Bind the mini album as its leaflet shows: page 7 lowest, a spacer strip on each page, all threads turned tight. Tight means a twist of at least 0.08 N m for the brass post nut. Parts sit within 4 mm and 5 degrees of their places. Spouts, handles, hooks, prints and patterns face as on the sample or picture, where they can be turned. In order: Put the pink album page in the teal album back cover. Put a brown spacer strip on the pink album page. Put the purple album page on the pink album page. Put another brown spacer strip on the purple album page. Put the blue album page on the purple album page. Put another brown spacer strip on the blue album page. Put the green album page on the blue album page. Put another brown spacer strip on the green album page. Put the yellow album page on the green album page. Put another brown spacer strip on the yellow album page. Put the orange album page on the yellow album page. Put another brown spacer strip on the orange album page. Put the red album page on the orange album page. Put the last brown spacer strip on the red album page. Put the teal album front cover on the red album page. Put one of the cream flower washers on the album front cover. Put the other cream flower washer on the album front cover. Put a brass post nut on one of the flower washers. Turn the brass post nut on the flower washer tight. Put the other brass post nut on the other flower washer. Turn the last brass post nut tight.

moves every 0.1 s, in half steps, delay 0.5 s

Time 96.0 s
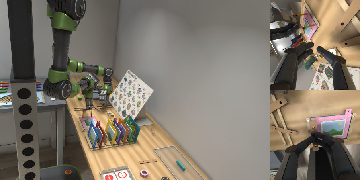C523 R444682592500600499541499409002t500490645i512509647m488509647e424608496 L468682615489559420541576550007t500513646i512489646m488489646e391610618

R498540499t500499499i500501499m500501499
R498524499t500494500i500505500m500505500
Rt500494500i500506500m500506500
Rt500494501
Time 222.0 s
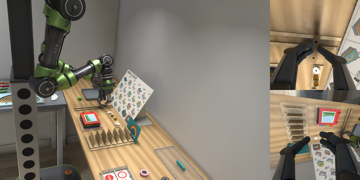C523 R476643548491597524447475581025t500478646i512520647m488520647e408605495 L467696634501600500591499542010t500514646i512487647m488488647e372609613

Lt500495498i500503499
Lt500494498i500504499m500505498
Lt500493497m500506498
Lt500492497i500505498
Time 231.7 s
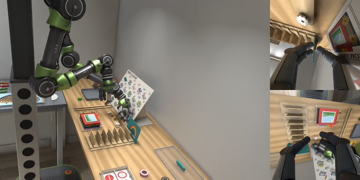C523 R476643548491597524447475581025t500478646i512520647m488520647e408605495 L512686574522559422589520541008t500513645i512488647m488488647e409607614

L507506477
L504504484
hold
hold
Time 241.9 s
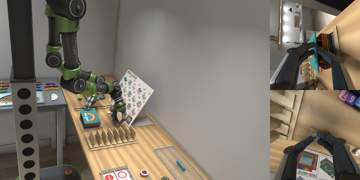C523 R498695578500600500419500559008t500488645i512513647m488513646e436610522 L444685593480537409500593538000t500509645i512493646m488493646e381610614

R498444499
R498458499
R498476499 Lt500503501
Lt500504501
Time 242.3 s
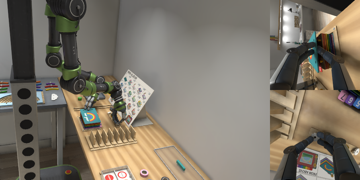C523 R498692577500600500419500559008t500488645i512513647m488513646e435610521 L444685593480537409500593538001t500510645i512491647m488492647e381610614

hold
Lt500505501
hold
Lt500505501
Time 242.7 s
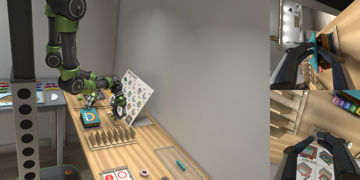C523 R498684577500600501419500559008t500488645i512513647m488513646e434610519 L444685593480537409500593538003t500510645i512489646m488490646e381610614

R496498500498498499500
R483496504498492499500 L498500510503500499500t500505502
R465494507500482500500 L498500521505500498500t500505502
R440492514500470500500 L497498529507500499500t500505502
R421492519500460500500 L497494529510500498500
R406490522500454500500 L495476528514500497500t500504501
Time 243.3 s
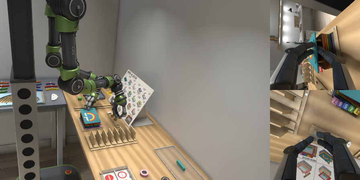C523 R498683577500600500419500558008t500488645i512513647m488513646e434610519 L444685593480537409500593538005t500511644i512489646m488490646e381610614

R404490523502452501500 L494460530519502497500t500499500
R402488522502450501500 L491456557519502497500t500497499
R402490522501450503500 L491464589m500499500
R404490523499450502500 L490474617507500499500i500499500
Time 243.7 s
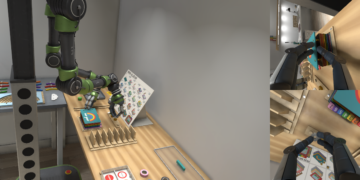C523 R492682579501600500413501549008t500488645i512513647m488513646e432610517 L444685596480540410501591540008t500514646i512489646m488490646e381610614

R404490523499452502500 L491480631t500501500i500497500m500497500
R403490525500452500500 L489486636m500497500
R403490525502450501500 L488486638500502500500t500504500i500495500m500495500
R402490522502450501500 L488486638t500504500i500495500m500495500
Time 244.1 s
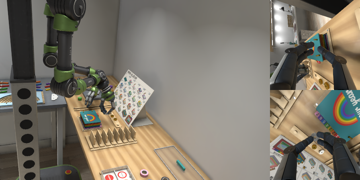C523 R476680583501600500402501522008t500488645i512513647m488513646e428610509 L443680604481549415503587549008t500514646i512489646m488490646e377610612

R404488523501450503500 L486486637
R405490521499452502500 L488486638t500504500i500496500m500496500
R412492520499456502500 L488486638t500504500i500496500m500496500
R430502517501466503500 L489484636t500505500i500495500m500495500
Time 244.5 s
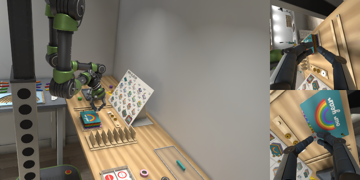C523 R459679587501600500400501493008t500488645i512513647m488513646e428609503 L441677626481551416503586551011t500515646i512487646m488487646e383610614

R452512511501476503500 L489484636
R474514504 L489484636t500506500i500494500m500494500
L489484636t500504500i500496500m500496500
L488486629t500505500i500495500m500495500
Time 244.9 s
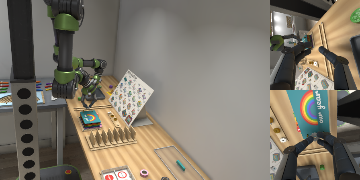C523 R443677591501600500406501465008t500488645i512513647m488513646e431609500 L439674649481550416503586550020t500519646i512482646m488482646e393610623

L489486621
L492488598i500497500m500497500
L494490571
L495492539t500501500
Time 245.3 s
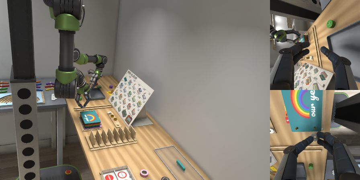C523 R435678594500600500412500452008t500488645i512513647m488513646e433609501 L438672673481550415503586550031t500525646i512477647m488477646e402606639

hold
hold
hold
hold
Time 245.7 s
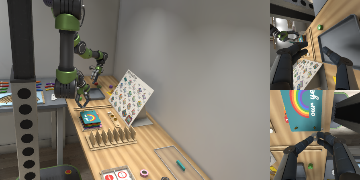C523 R435679594500600500412500452008t500488645i512513647m488513646e433609501 L436670693481550415503586550039t500528646i512473647m488473647e408597658

hold
hold
hold
L502498496
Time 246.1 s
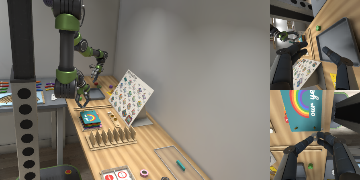C523 R435679594500600500412500452008t500488645i512513647m488513646e433609501 L436670697481550416503586551040t500529646i512472647m488472647e410593663

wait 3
R504502486
R510506476501502498500
R512508470
R512508472501504498500
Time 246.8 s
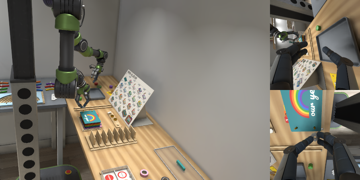C523 R435679594500600500412500452008t500488645i512513647m488513646e433609501 L436670696480550416503586551040t500529646i512472647m488472647e410593663

R508510482
R503514488
R500518496
R499518497
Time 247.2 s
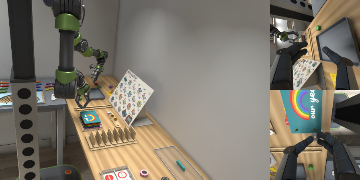C523 R436679591500600500412500453008t500488645i512513647m488513646e433609499 L436670697480550416503586551040t500529646i512472647m488472647e410593663

R498520499t500505498i500495498m500496498
R499520497t500497500i500502499m500502500
R499516497t500492501i500507500m500507500
Rt500491501i500508500m500508501
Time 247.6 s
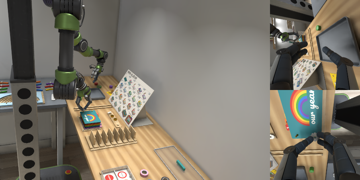C523 R438681589501600500411501454008t500488645i512513647m488513646e433608497 L436670696480550416503586551040t500529646i512472647m488472647e410593663

hold
Rt500497500i500503500m500503500
hold
hold
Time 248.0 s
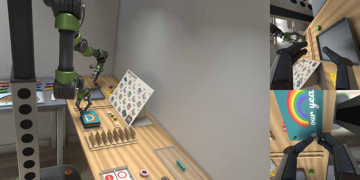C523 R438685589501600500411501454009t500487645i512513646m488513646e433609497 L436670696481550416503586551040t500529646i512472647m488472647e410593663

R499486497
R501474498498498499500
R511460505497494497500
R524458514496488494500
R546472530493478491500
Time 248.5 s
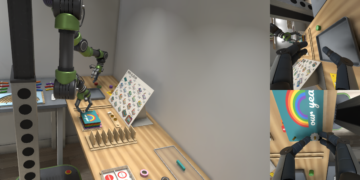C523 R438686589501600500411501454025t500479645i512520647m488520647e433609498 L436670696480550416503586551040t500529646i512472647m488472647e410593663

R567492543491468485500
R581506551488462482500
R584512552486460481500
R586514553487460479500
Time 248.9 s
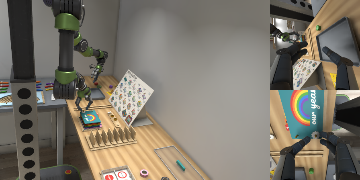C523 R439681589502600499412501452025t500479645i512520647m488520646e433609497 L436670696481550416503586551040t500529646i512472647m488472647e410593663

R586514553487458479500
R586514553487458479500
R584514552489458480500
R581518551489460480500
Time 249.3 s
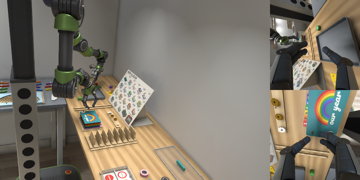C523 R450680597510599494422504437025t500479645i512520647m488520646e431609502 L436670696481550416503586551040t500529646i512472647m488472647e410593663

R574524546490464483500
R553532533492474488500
R532538518497484492500
R511530505
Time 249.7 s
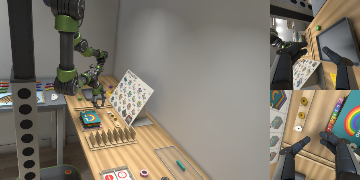C523 R465682606523597490441506420025t500479645i512520647m488520646e430610513 L436670696481550416503586551040t500529646i512472647m488472647e410593663

R503516499501498498500
hold
hold
hold
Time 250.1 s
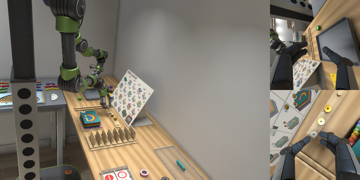C523 R477687614533594490458505410025t500479645i512520647m488520646e432610522 L436670697480550416503586551040t500529646i512472647m488472647e410593663

hold
R500510500
R502522501498502499500
R504524502
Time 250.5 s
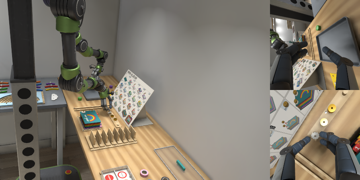C523 R478690614535593490459506409025t500479645i512520647m488520646e433610524 L436670696481550416503586551040t500529646i512472647m488472647e410593663

R504520502
R503514499
R503512497
hold
hold
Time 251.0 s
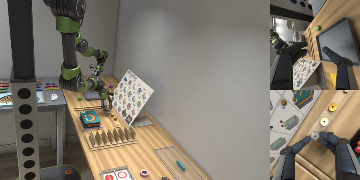C523 R478692614535593489459505409025t500479645i512520647m488520646e433610525 L436670696481550416503586551040t500529646i512472647m488472647e410593663

R499500497
Rt500504500i500496500m500496500
Ri500495500m500495500
Rt500505500i500495500
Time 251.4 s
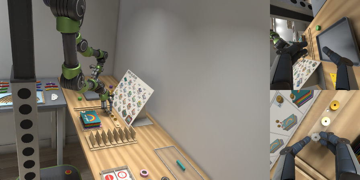C523 R479695615535593489459505409025t500479645i512520647m488520646e434609527 L436670696480550416503586551040t500529646i512472647m488472647e410593663

Rt500505500i500495500m500495500
Rt500505500i500495500m500495500
Rt500499500i500495500m500495500
Ri500495500m500495500
Rt500501500i500499500m500499500
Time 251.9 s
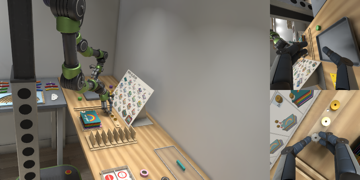C523 R479695615535593489459505409018t500482645i512517647m488517647e434609528 L436670696480550416503586551040t500529646i512472647m488472647e410593663

Rt500507498i500497498m500498498
Rt500511496i500495497m500495497
Rt500512496i500492497m500493497
Rt500511496i500493497
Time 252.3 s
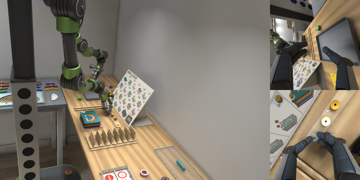C523 R479695614535593489459505409011t500485645i512512647m488512647e434609528 L436670696481550416503586551040t500529646i512472647m488472647e410593663

hold
hold
R499486497
R499472497
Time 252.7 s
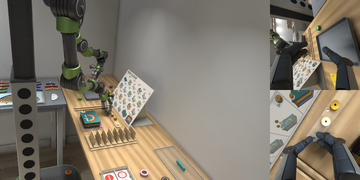C523 R479695615535593489459505409008t500486645i512511646m488511646e434609528 L436670696480550416503586551040t500529646i512472647m488472647e410593663

R495448496502500501500
R489434489503500503500
R460432472511504511500
R430442456518506520500
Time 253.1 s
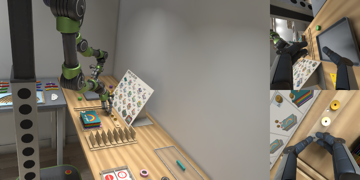C523 R479695615535593489459505409008t500486645i512510646m488511646e434609528 L436670696481550416503586551040t500529646i512472647m488472647e410593663

R402456440523508529500
R389464432525508534500
R386470431527508535500
R393476434526508532500
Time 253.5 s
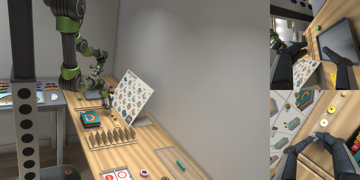C523 R478687614534594490459506409008t500486645i512510646m488511646e433610524 L436670697480550416503586551040t500529646i512472647m488472647e410593663

R416490448520506526500
R443504465514504519500
R469510481
hold
